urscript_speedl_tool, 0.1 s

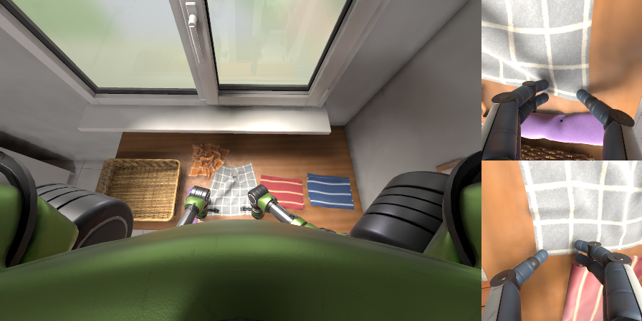R 83 1032 117, 0 98 18, -6 -18 98, 41, tips 0 -30 146, 12 28 147, -12 28 147. L -193 1032 116, -1 98 18, -18 17 -97, 42, tips 0 32 146, 12 -28 147, -12 -27 147. Base. Head 0 69. Camera 1054, 0 93 36, 100 0 0

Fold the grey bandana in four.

speedl(in_tool([0.001, -0.057, -0.008, 0.03, -0.02, 0.04]), a=5) # right
rq_move(163) # right
set_thumb([0.000, 0.000, 0.000]) # right
set_index([0.000, 0.000, 0.000]) # right
set_middle([0.000, 0.000, 0.000]) # right
speedl(in_tool([0.013, 0.059, -0.013, 0.00, 0.00, 0.00]), a=5) # left
rq_move(156) # left
set_thumb([0.000, -0.012, -0.002]) # left
set_index([0.000, 0.000, 0.000]) # left
set_middle([0.000, 0.000, 0.000]) # left
set_base([0.000, 0.000, 0.00])
set_head([0.00, 0.00])
